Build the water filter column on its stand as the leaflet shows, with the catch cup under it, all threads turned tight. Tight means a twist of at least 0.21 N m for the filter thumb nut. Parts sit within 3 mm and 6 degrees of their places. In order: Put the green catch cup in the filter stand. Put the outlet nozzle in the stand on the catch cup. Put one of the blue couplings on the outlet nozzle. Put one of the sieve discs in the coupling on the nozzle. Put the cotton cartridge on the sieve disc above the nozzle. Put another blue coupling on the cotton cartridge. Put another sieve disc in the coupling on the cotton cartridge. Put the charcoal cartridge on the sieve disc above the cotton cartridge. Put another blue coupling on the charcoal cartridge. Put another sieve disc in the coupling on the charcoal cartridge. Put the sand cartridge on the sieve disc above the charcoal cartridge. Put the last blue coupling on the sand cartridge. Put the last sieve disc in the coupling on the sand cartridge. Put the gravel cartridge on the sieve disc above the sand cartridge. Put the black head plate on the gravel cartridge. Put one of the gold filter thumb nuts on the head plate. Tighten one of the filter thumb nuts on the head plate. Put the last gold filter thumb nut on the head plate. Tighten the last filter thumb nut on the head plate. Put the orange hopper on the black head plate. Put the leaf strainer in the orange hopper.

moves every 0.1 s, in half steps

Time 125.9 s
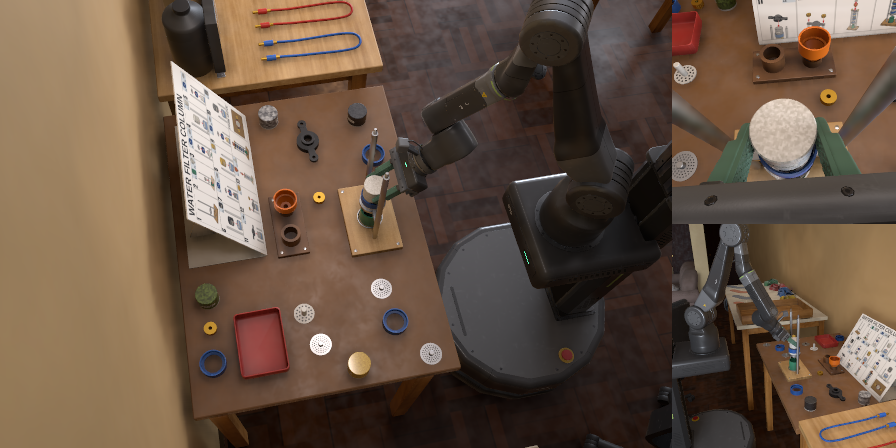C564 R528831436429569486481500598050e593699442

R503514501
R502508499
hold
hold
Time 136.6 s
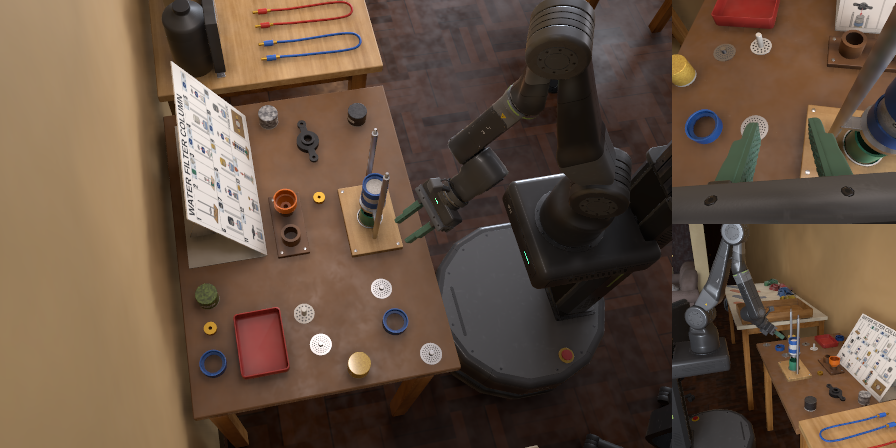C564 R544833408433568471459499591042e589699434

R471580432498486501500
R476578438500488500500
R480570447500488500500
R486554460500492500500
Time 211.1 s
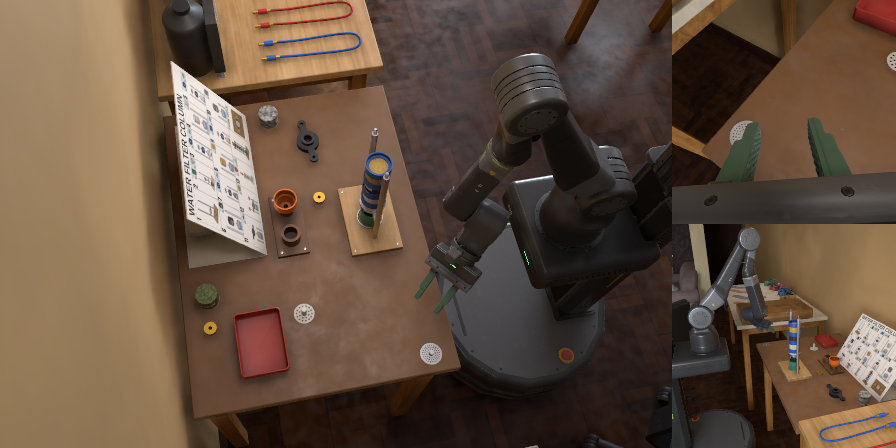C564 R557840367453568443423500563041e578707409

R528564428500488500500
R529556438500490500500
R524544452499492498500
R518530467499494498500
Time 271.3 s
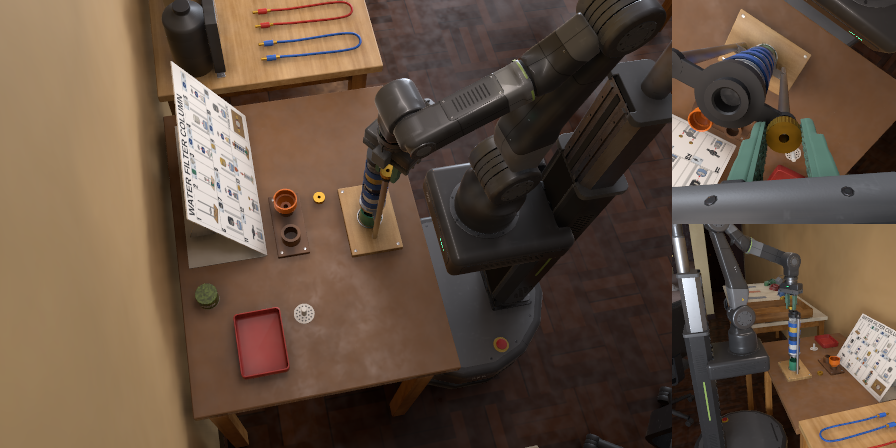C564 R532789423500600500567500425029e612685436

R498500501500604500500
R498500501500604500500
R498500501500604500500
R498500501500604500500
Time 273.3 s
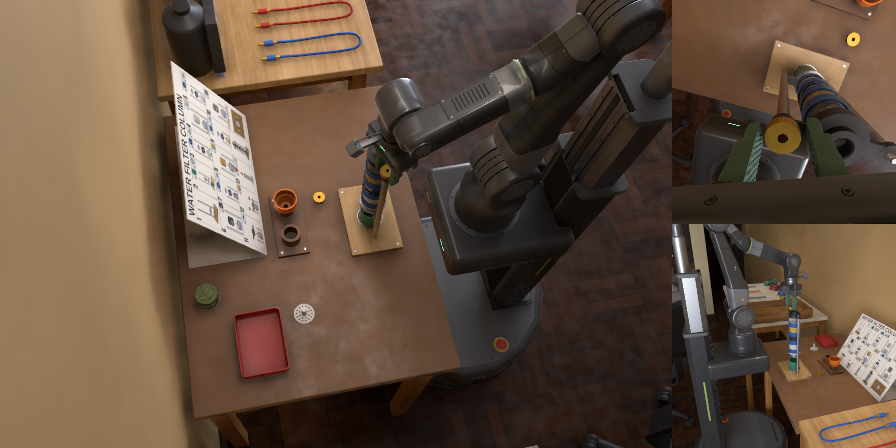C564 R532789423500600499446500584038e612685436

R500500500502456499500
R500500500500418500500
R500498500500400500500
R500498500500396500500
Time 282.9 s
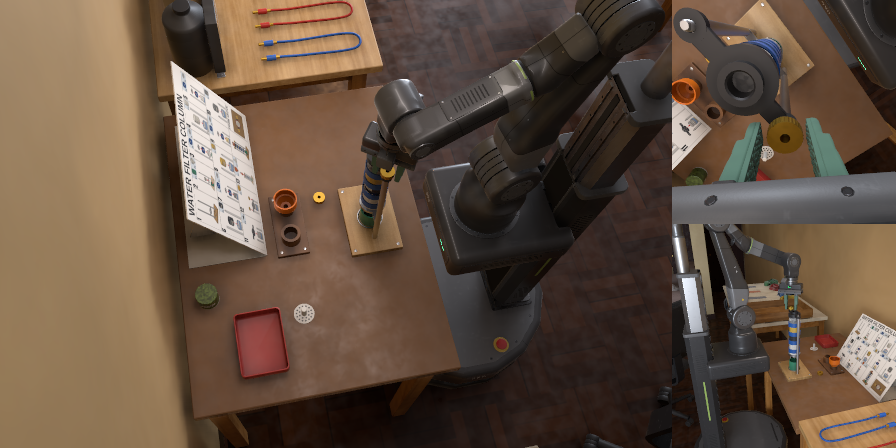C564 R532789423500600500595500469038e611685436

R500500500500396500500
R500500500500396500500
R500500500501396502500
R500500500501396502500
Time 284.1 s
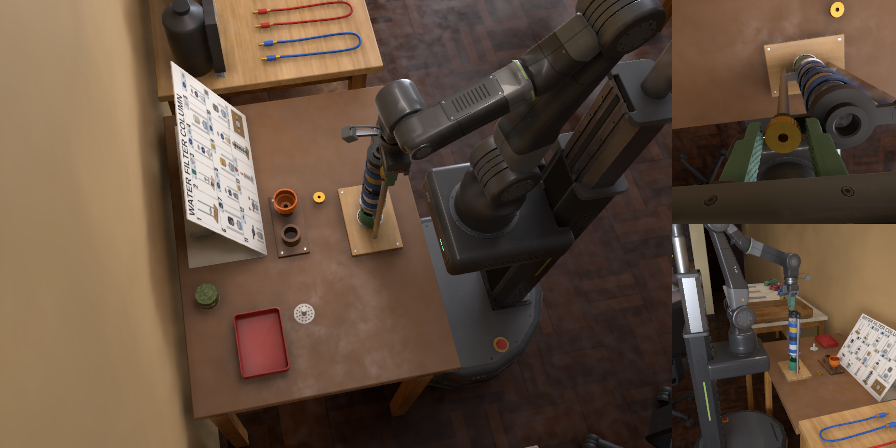C564 R532789423500600500485500599038e612685436

R499500498500500500482
hold
R498500501
hold
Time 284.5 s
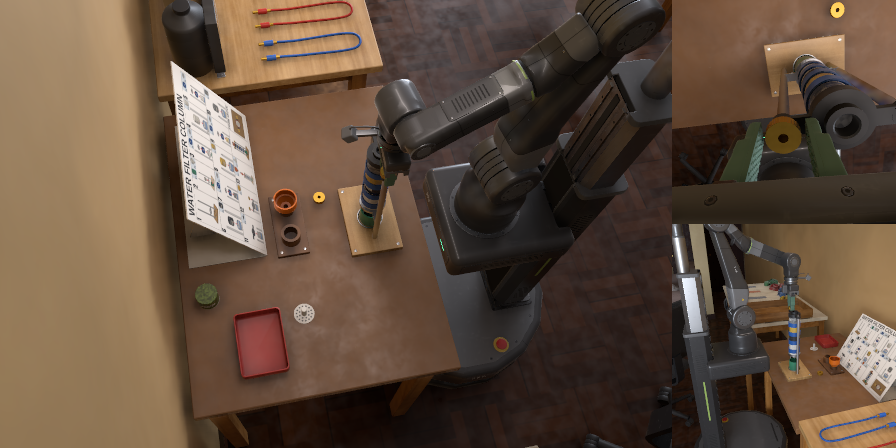C564 R532789423500600500485500599029e612685436

hold
hold
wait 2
R500500500500544500500
R500500500500588500500
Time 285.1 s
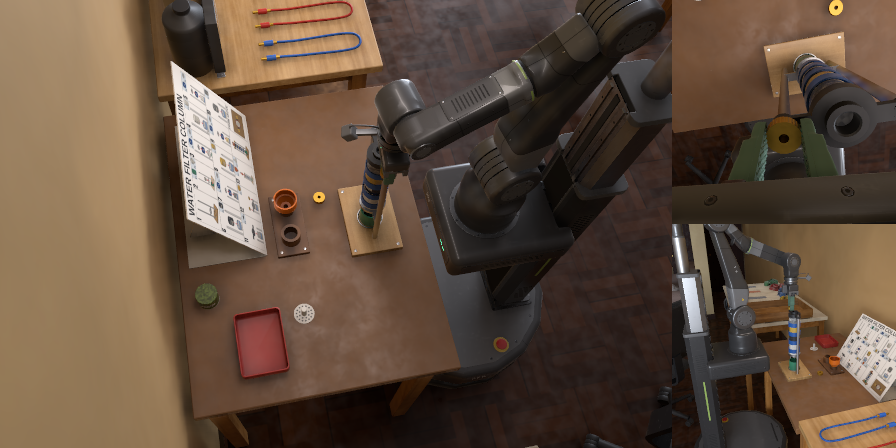C564 R532789423500600500498500600028e612685436

R500500500500602500500
R500500500500602500500
R500500500500604500500
R500500500500604500500
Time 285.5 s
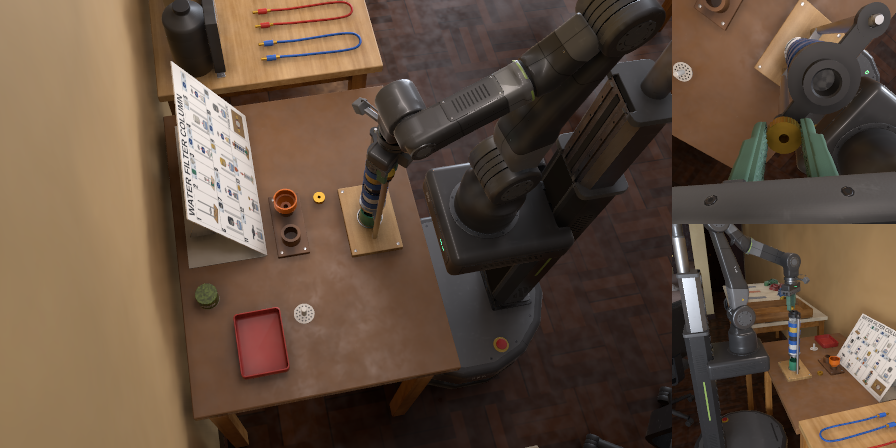C564 R532789423500600500568500573028e612685436

R500500500500604500500
R500500500499604498500
R500500500499604498500
R500500500500604500500
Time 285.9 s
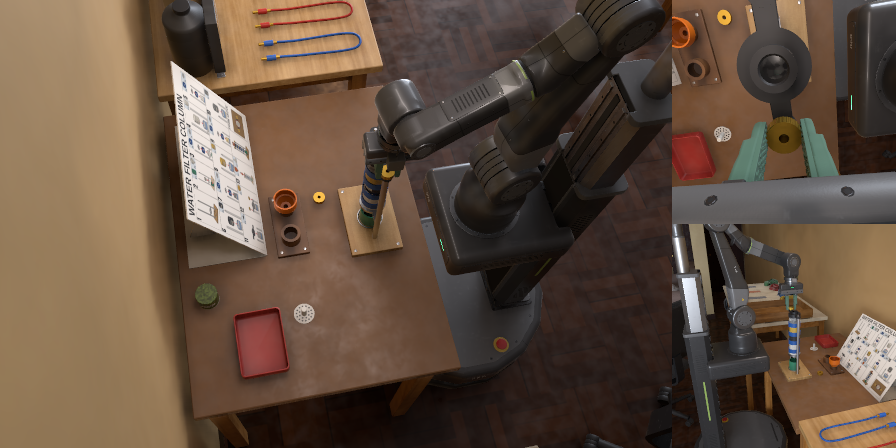C564 R532789423500600500600500504028e612685436

R498500501500604500500
R498500501500604500500
R498500501500604500500
R498500501500604500500
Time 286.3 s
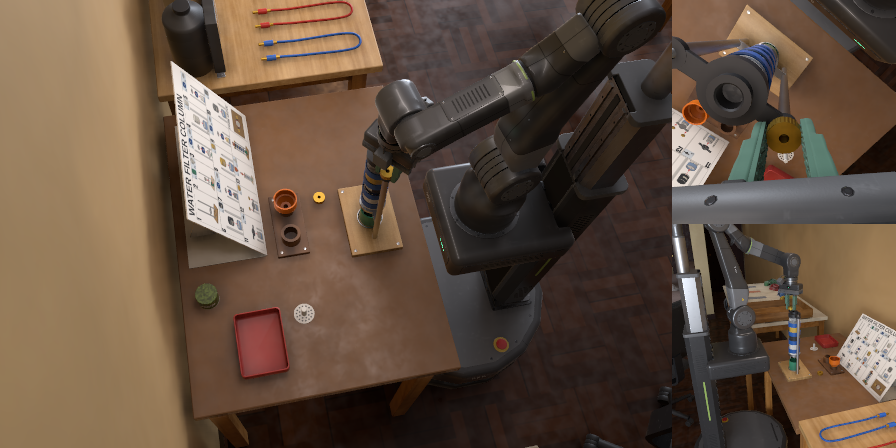C564 R532789423500600500573500432028e612685436

R498500501500604500500
R498500501500604500500
R498500501500604500500
R498500501500604500500
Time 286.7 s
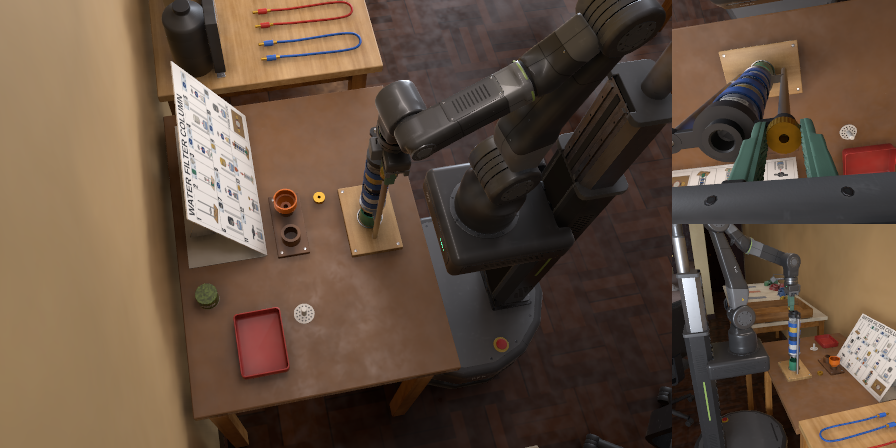C564 R532789423500600500504500400028e612685436

R498500501498604501500
R498500501498604501500
R498500501500604500500
R498500501500604500500
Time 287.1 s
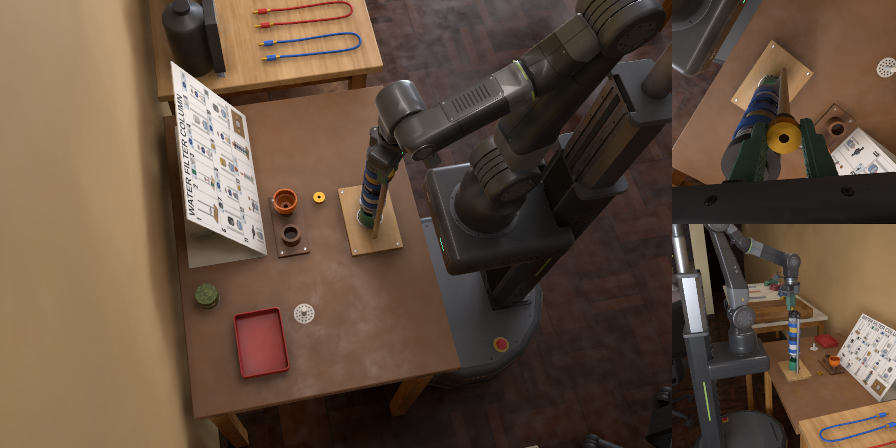C564 R532789423500600500432500426028e612685436

R498500501500604500500
R498500501500602500500
R499500503500602500500
R499500503500604500500
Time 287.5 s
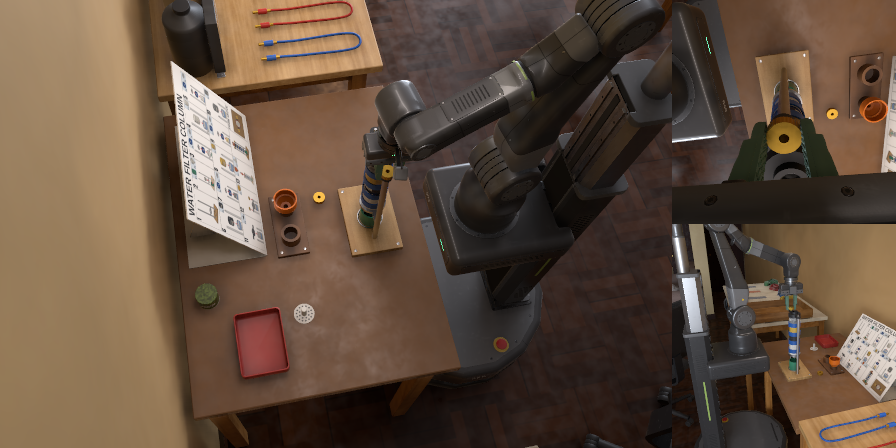C564 R532789423500600500400500495028e612685436

R499500503500604500500
R499500503500604500500
R499500503498604501500
R499500503498598501510
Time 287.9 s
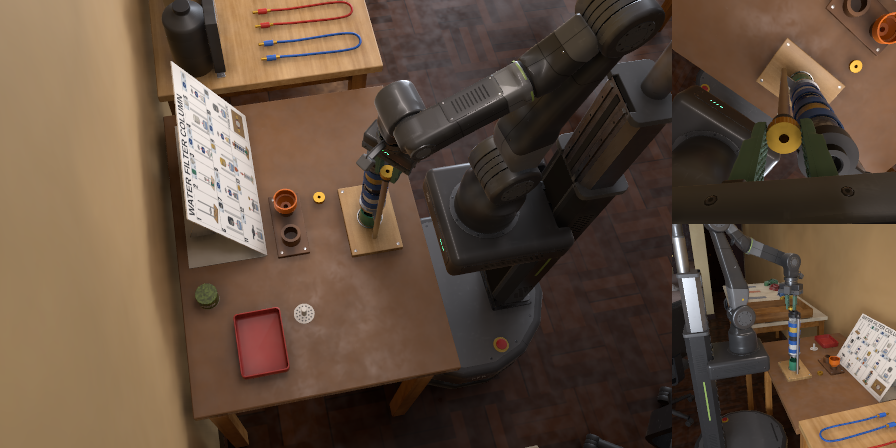C564 R532789423500600500426500567028e612685436

R499500503500560500500
R499500503500522500500
hold
R500500500500492500500
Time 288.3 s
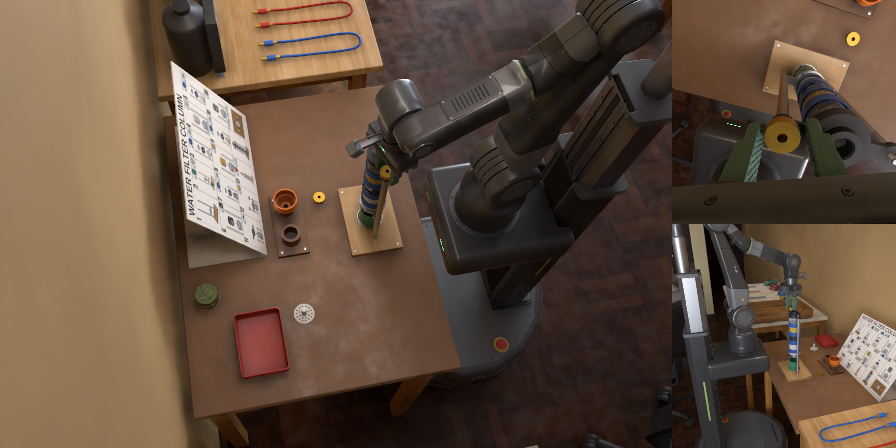C564 R532789423500600499447500585038e612685436

R499500498500456500500
R500500500500416500500
R500500500500398500500
R500500500500396500500
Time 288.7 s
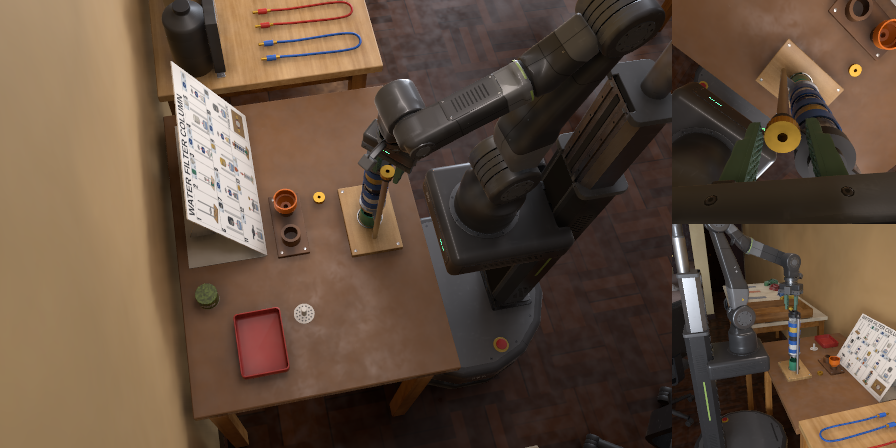C564 R532789423500600499412500547038e612685436

R500500500500398500500
R500500500500398500500
R500498500501396502500
R500498500501396502500
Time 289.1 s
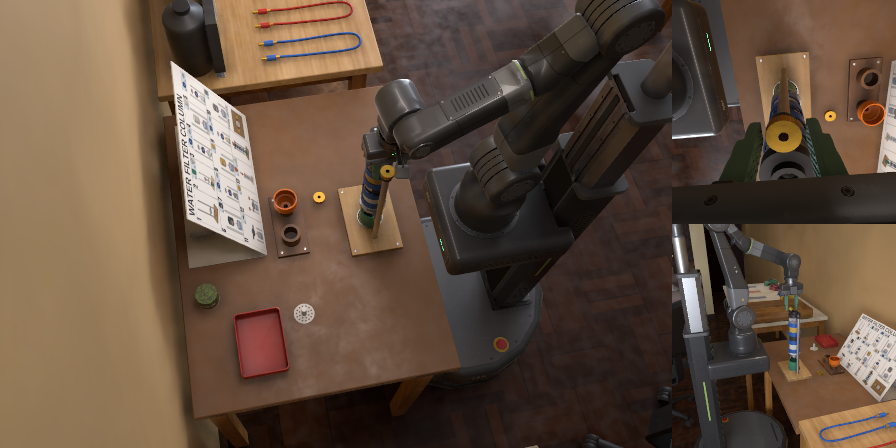C564 R532789423500600499404500472038e612685436

R500500500500396500500
R500502500502396499500
R499500498500396500500
R499500498500396500500
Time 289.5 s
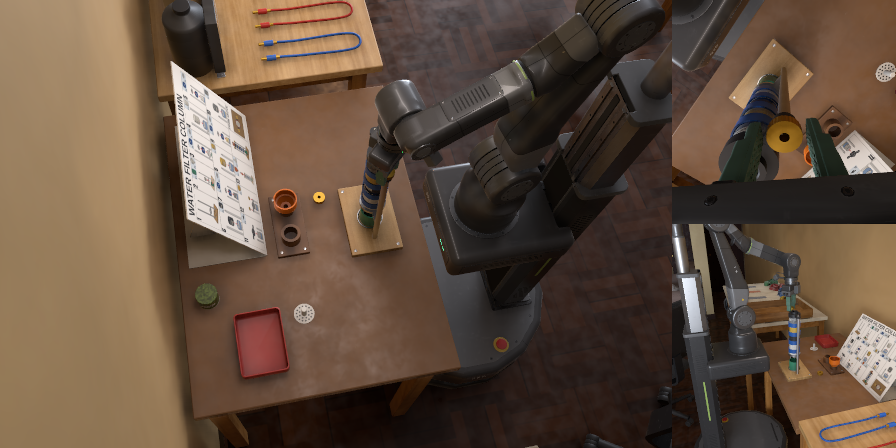C564 R532789423500600500452500412038e612685436

R500500500500396500500
R500500500500396500500
R500500500500396500500
R498500501500396500500
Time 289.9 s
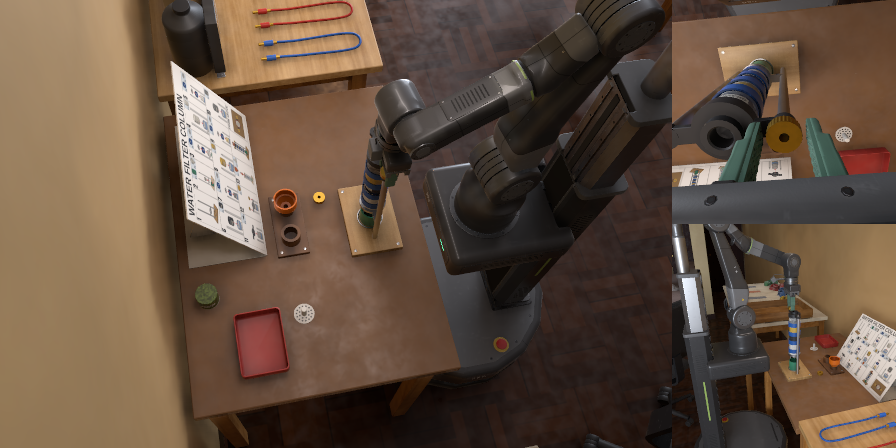C564 R532789423500600499528499404038e612685435

R498500501501398502500
R500500500501398502500
R502500499500396500500
R500500500500396500500
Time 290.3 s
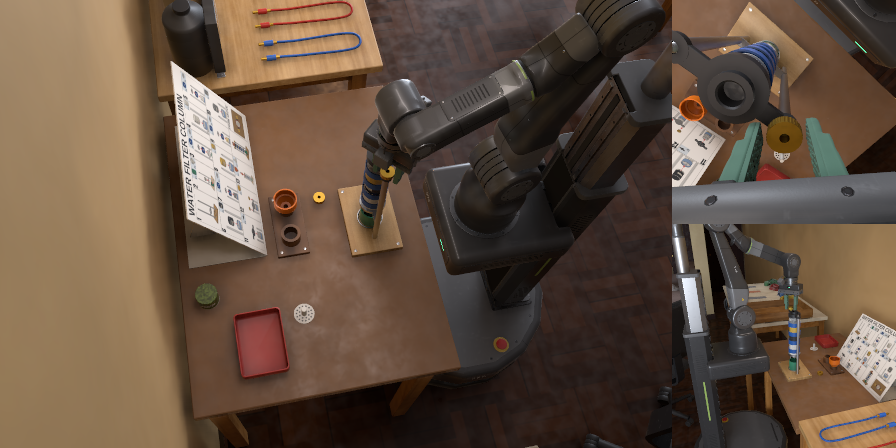C564 R532789423500600499587500451038e612685436

R498500501500396500500
R500498500501396502500
R500498500501396502500
R500500500500396500500
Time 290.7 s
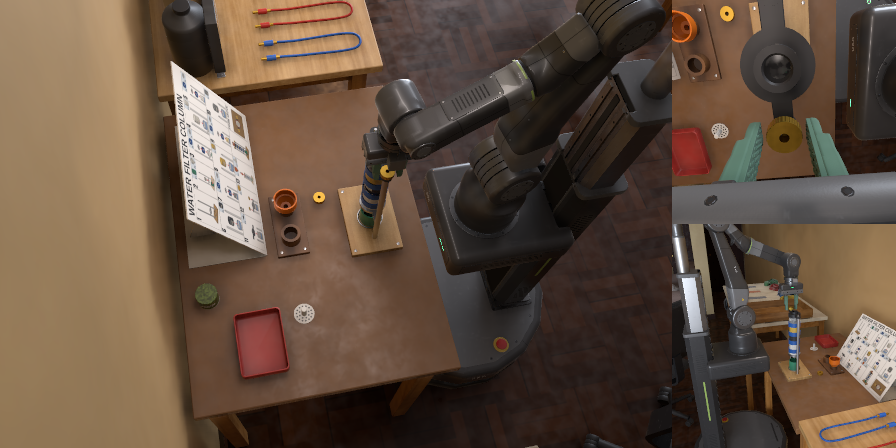C564 R532789423500600500596500527038e612685436

R500500500500396500500
R500500500500396500500
R500500500501396502500
R498500501501398502500
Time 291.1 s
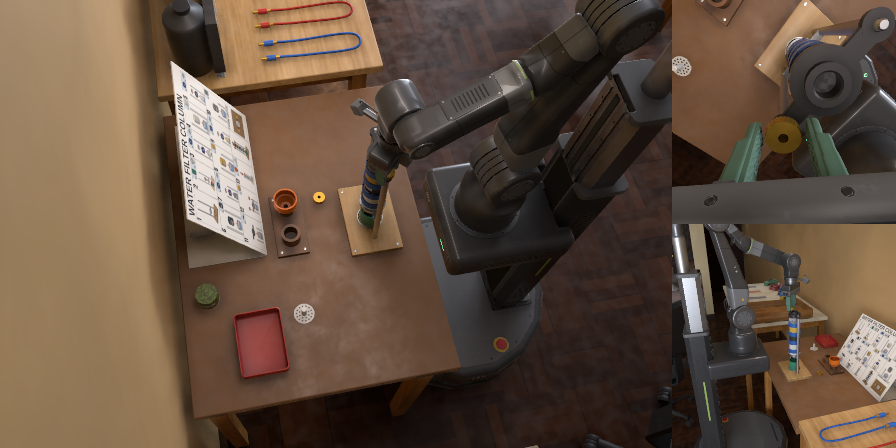C564 R532789423500600500549500587038e612685436

R500500500500398500500
R500500500500404500500
R499500498500438500500
hold
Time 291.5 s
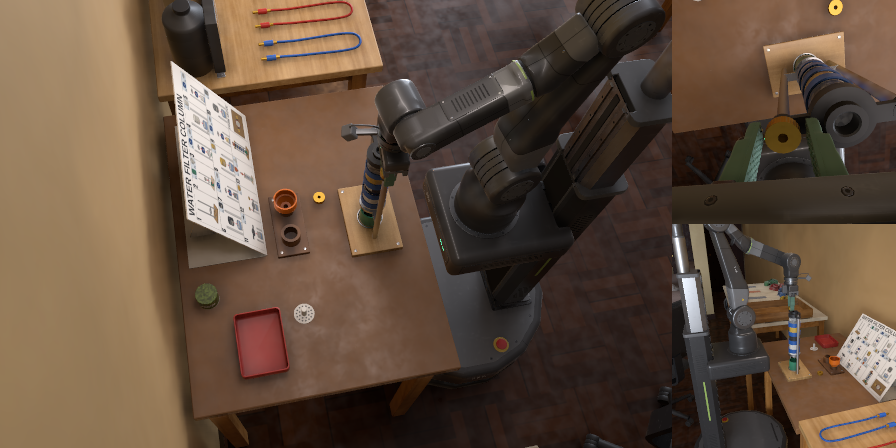C564 R532789423500600500486500599038e612685436

R500500500
R500500500500500500482
hold
hold
hold
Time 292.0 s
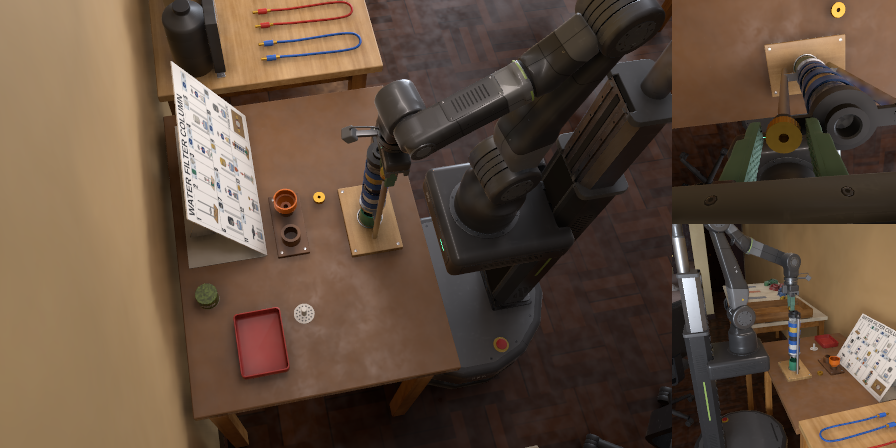C564 R532789423500600500485500599032e612685436

hold
hold
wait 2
R498500501500544500500
R498500501500588500500
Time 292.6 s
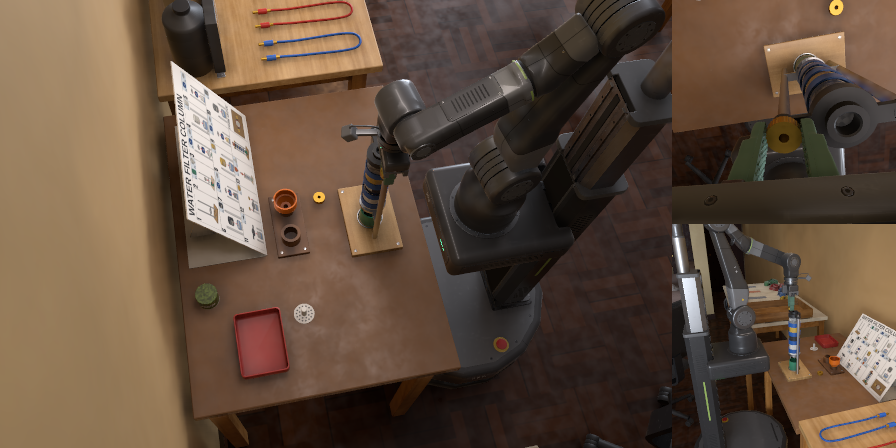C564 R532789423500600500498500600029e612685436

R498500501500604500500
R500500500500606500500
R500500500500606500500
R500500500500604500500
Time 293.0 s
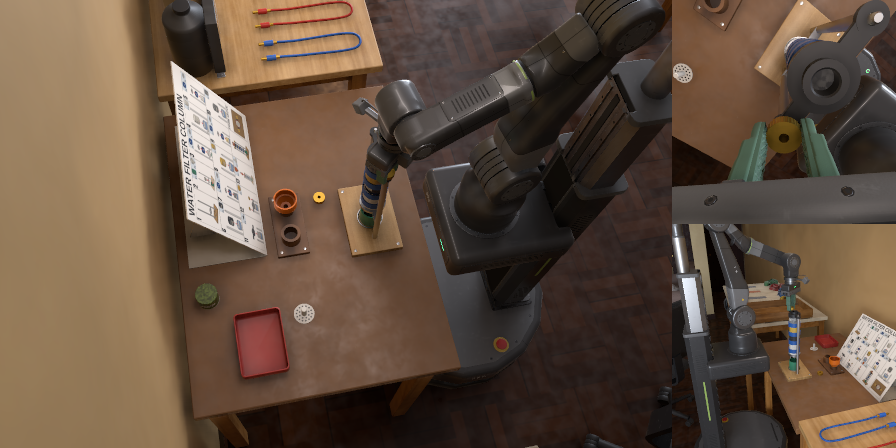C564 R532789423500600500569500572029e612685436

R500500500500604500500
R498500501500606500500
R498500501500606500500
R498500501500604500500
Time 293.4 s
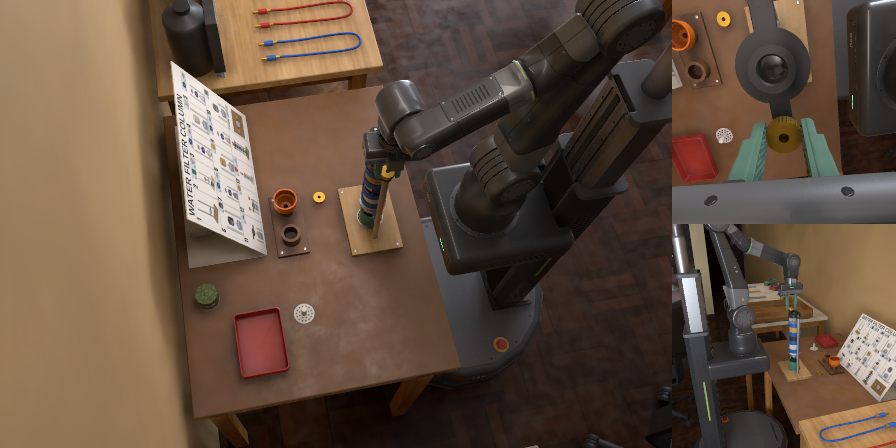C564 R532789423500600500600500501029e612685436

R498500501500604500500
R498500501498604501500
R498500501498606501500
R498500501500606500500
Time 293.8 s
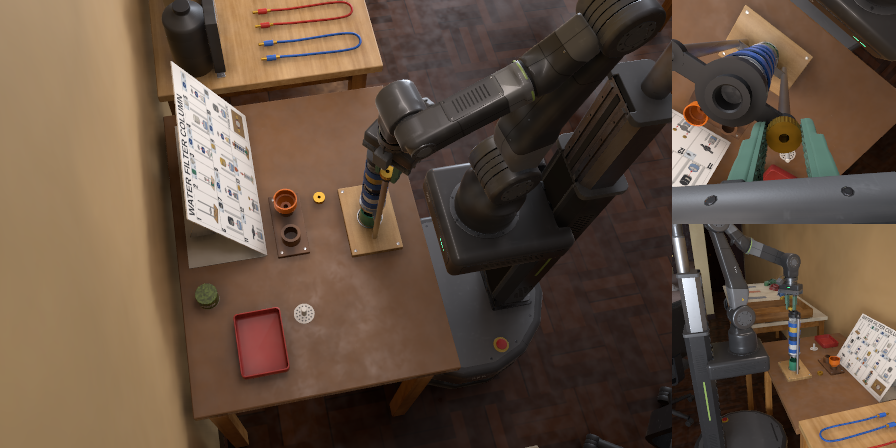C564 R532789423500600500572500430029e612685436

R498500501499604498500
R498500501499604498500
R498500501500606500500
R498500501500606500500
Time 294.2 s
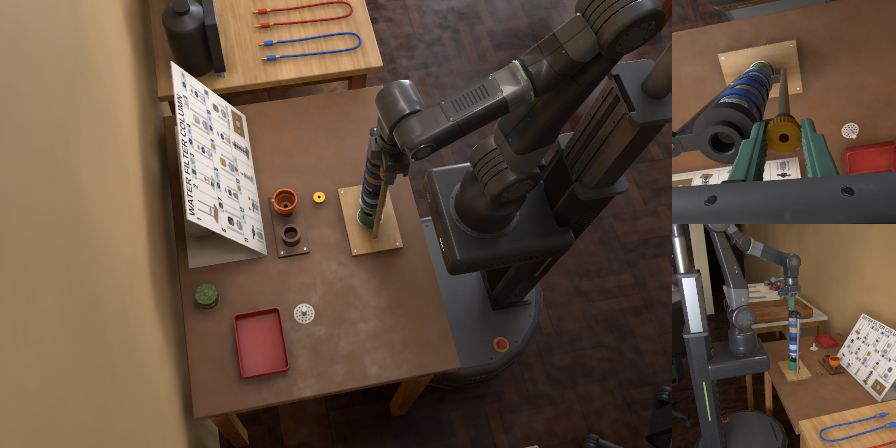C564 R532789423500600500501500400029e611685436

R498500501500604500500
R498500501500604500500
R498500501500606500500
R498500501500598500510
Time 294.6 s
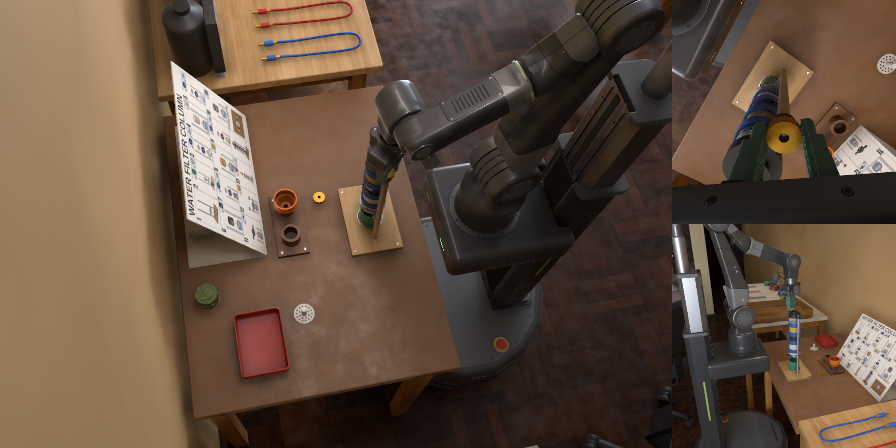C564 R532789423500600500429500429029e611685436

R498500501500560500509
R498500501500522500500
hold
R500500500500492500500
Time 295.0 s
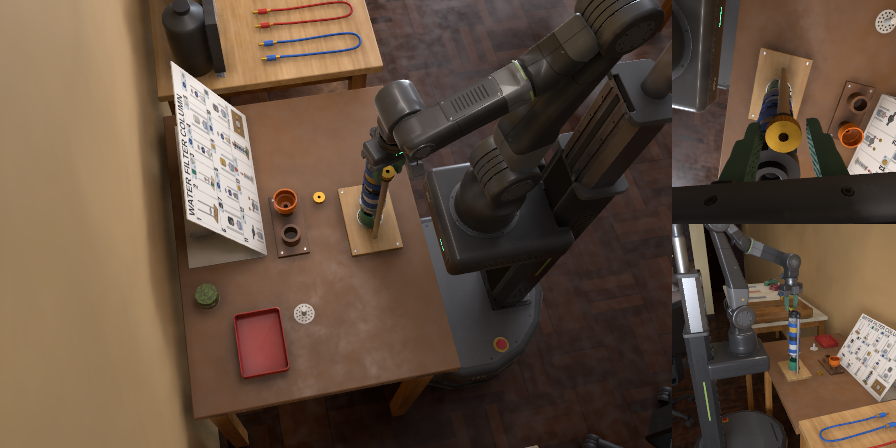C564 R532789423500600500413500451038e611685435

R500500500500458500500
R500500500500424500500
R500500500500406500500
R500500500500402500500
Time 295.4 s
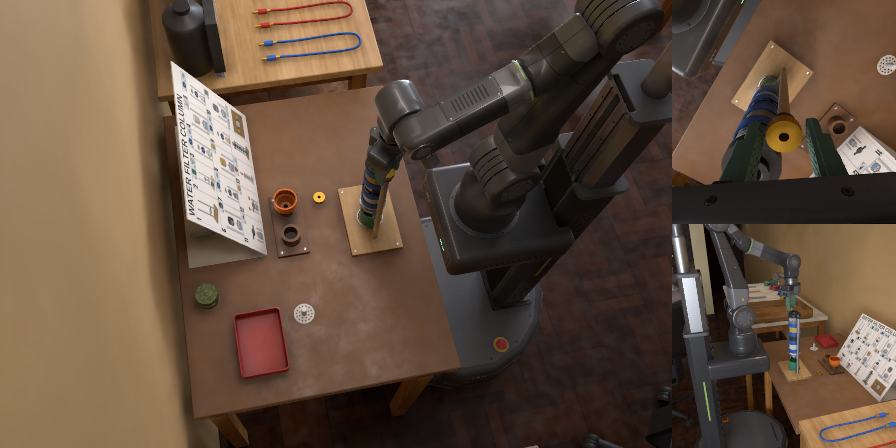C564 R532789423500600500446500416038e611685435

R500500500500404500500
R500500500500410500500
R500500500500444500500
R500500500500480500500
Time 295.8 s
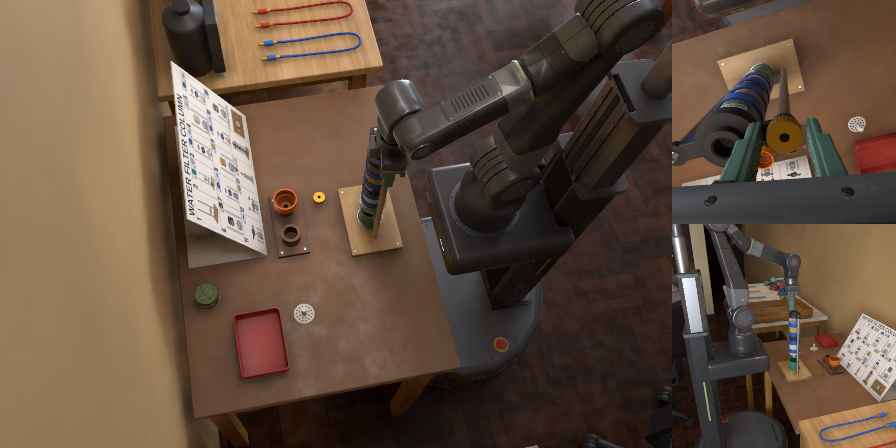C564 R532789423500600500503500400038e611685435

hold
R498500501500500500482
hold
hold
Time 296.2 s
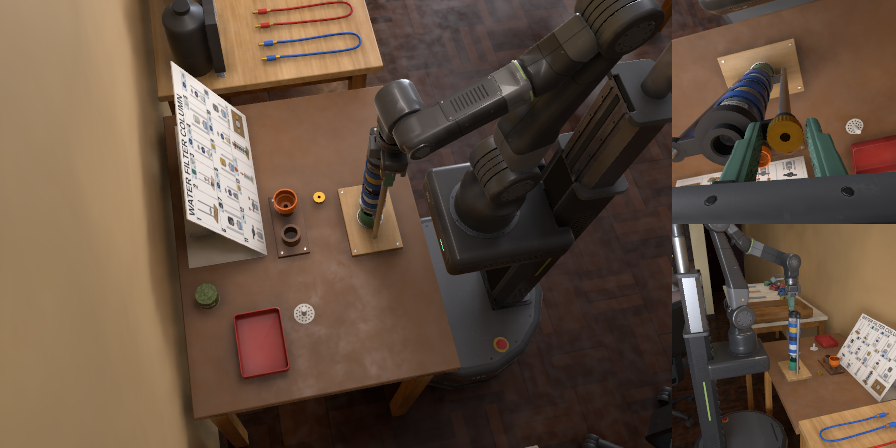C564 R532789423500600500504500400038e611685435

hold
hold
hold
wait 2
R501500502500522500500
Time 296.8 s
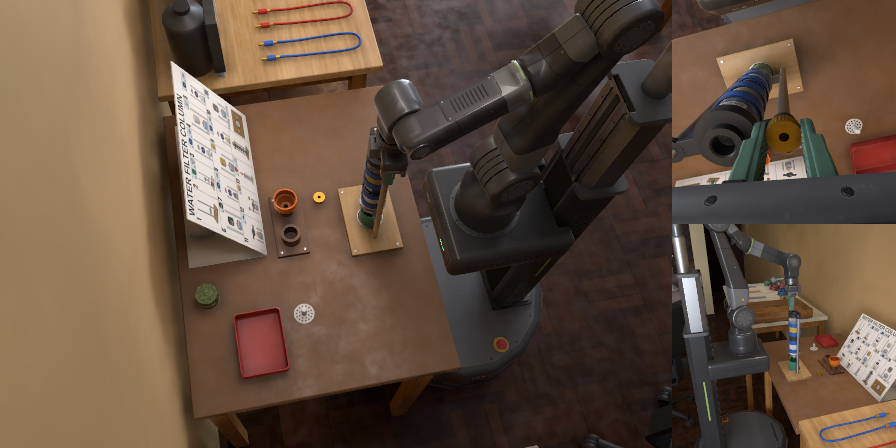C564 R532789423500600499504499400028e611685435

R501500502500542500500
R500500500500550500500
R500500500502550499500
R500500500502550499500
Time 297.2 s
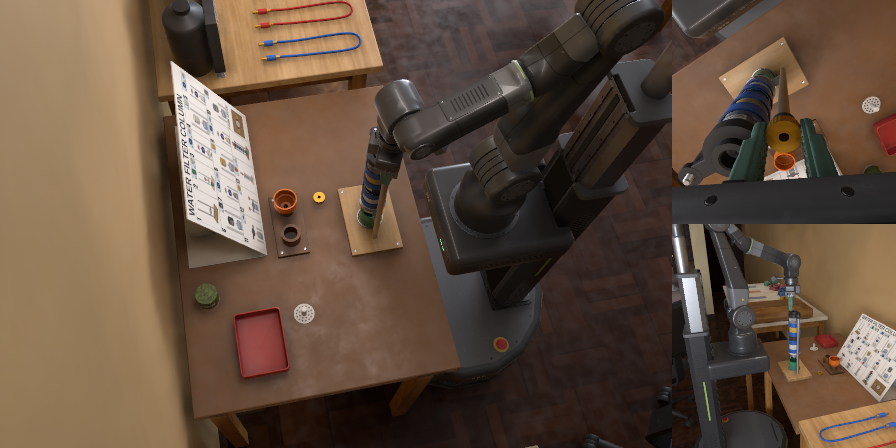C564 R532789423500600500471500404028e611685435

R500500500500550500500
R500500500500538500500
R500500500500500500500
hold
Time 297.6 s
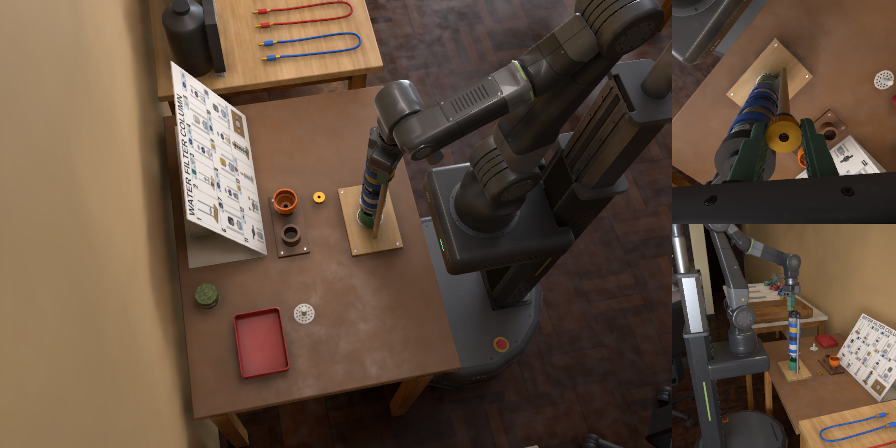C564 R532789423500600500453500412028e611685435

hold
hold
hold
R500500500500500500510
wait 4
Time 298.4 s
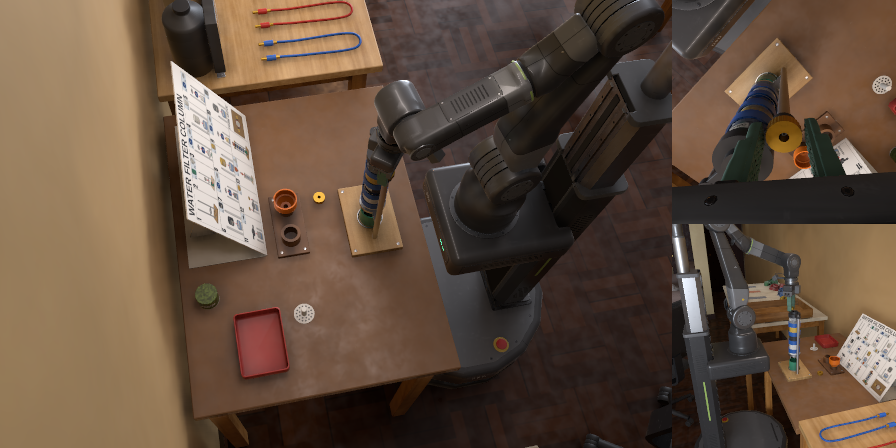C564 R532790423500600500455500411038e611685435

hold
hold
R500492500
R500478500
R494468501499496498500
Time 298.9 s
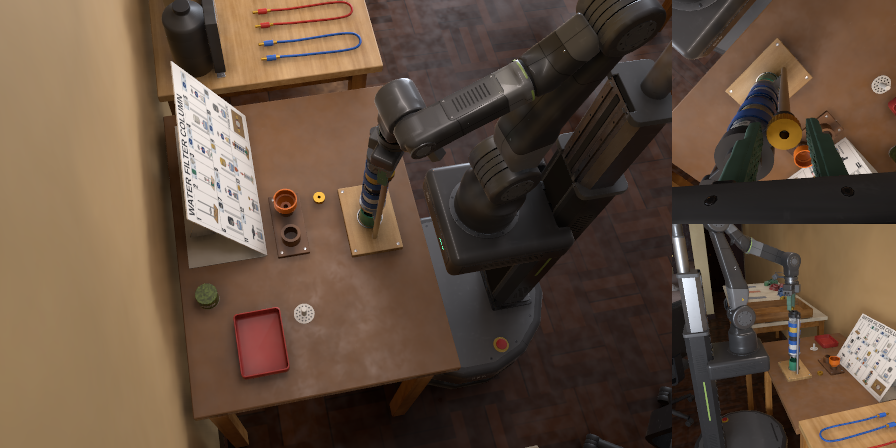C564 R532787423500600500455500411038e613685436

R481464502498488496503
R457470507497480495500
R431480512497474493508
R413498518498470492500
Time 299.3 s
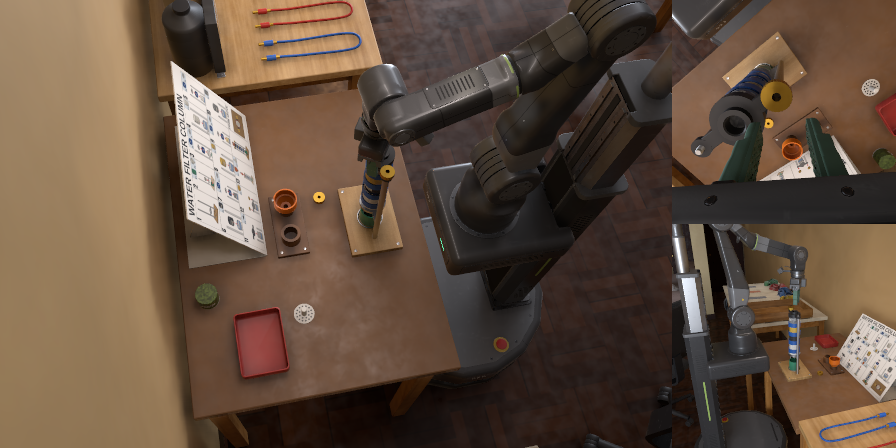C564 R523781424504600498467500406038e605684432

R407520523499466494513
R412542525500464496500
R422562527500464496500
R436576529501466497500
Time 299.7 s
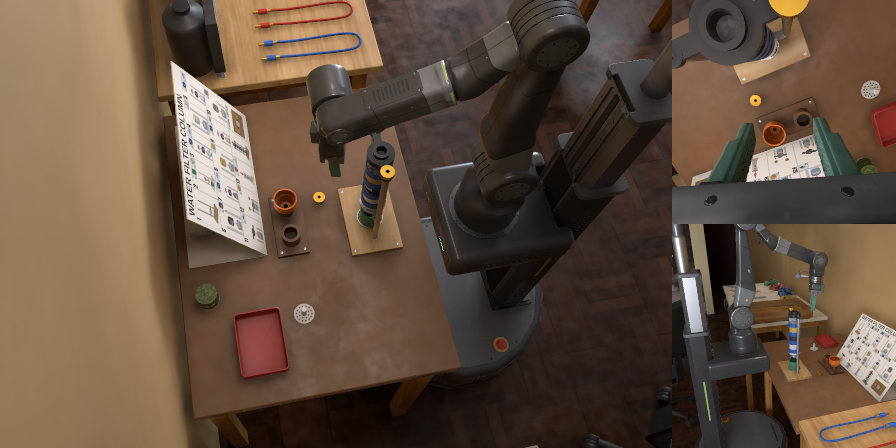C564 R504789429509600499493500400051e579685427

R451586531500466500500
R463592530500464500500
R474596530501464502500
R485600529502464504500
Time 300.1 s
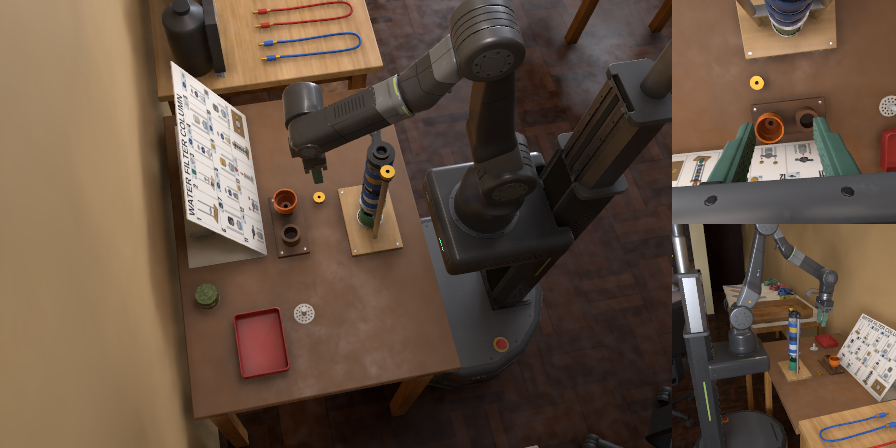C564 R495809436510599502519499402051e558690426

R493600528500464504500
R497600528498464505500
R503600530499466507500
R507600530499464507500
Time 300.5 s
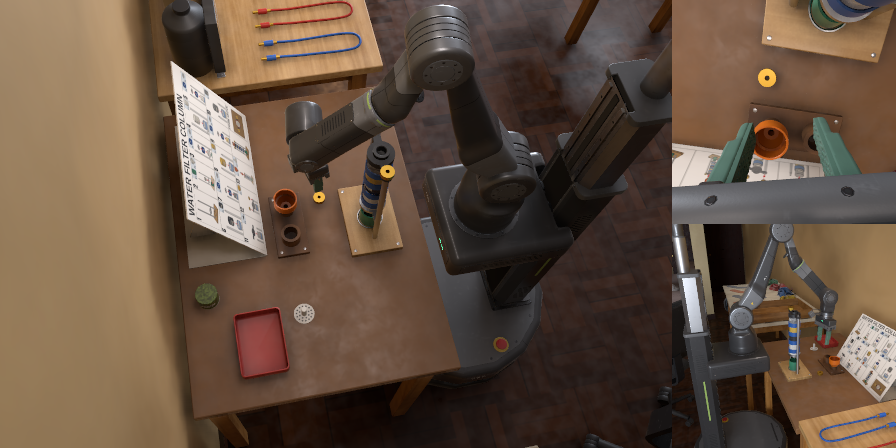C564 R494831442507600503545499411051e542697427

R512598530497464508500
R514590526496468506500
R515576524496472506500
R511556519496478506500
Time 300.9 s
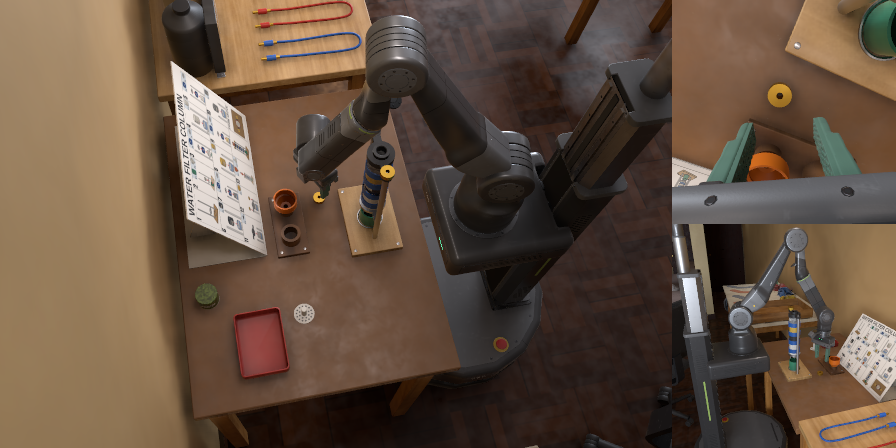C564 R496851448502600501565499424051e527707431

R508536514498486505500
R507520506499492503500
hold
hold
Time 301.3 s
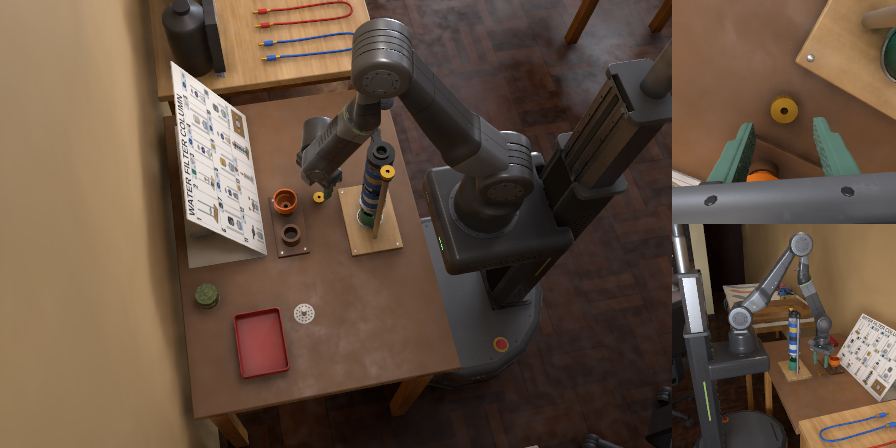C564 R497857450500600500571500429051e523711433

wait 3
R502498499
hold
hold
R502508499
R502520499
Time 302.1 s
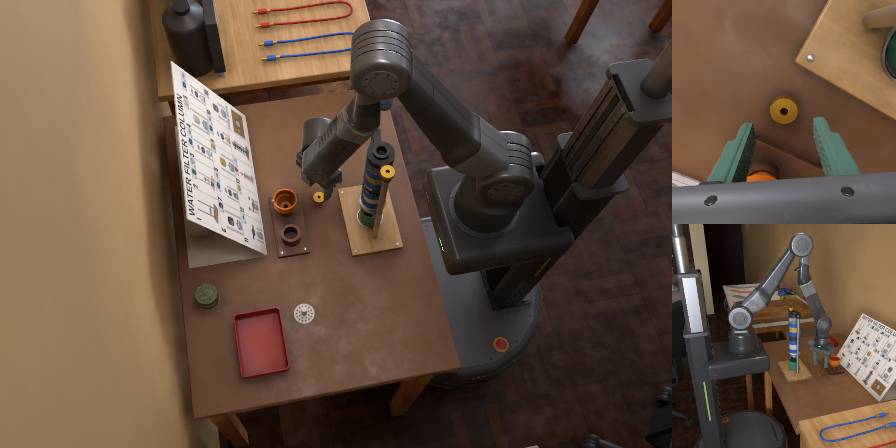C564 R497858450500600500571500429051e522711433

R502534499
R503542501
R503542501
R502536499
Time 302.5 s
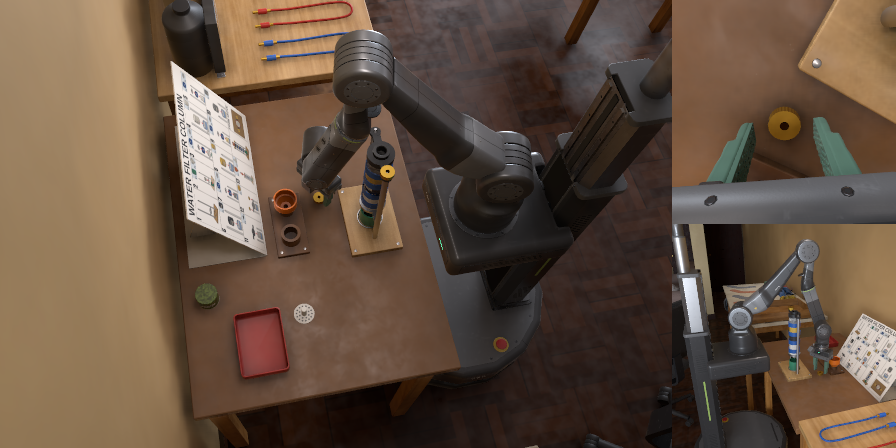C564 R497867450500600500571500429051e516718433

R504526498
R504516498
hold
R500500500
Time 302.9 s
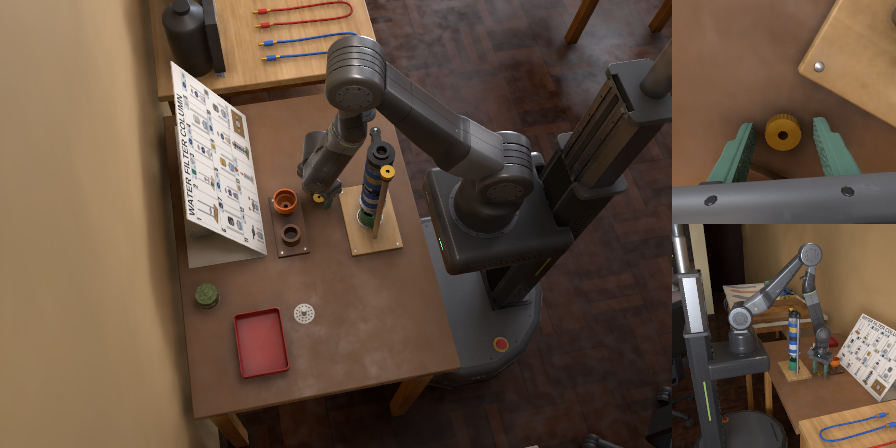C564 R497870450500600500571500429051e512721433

R500500500500498500467
hold
hold
hold
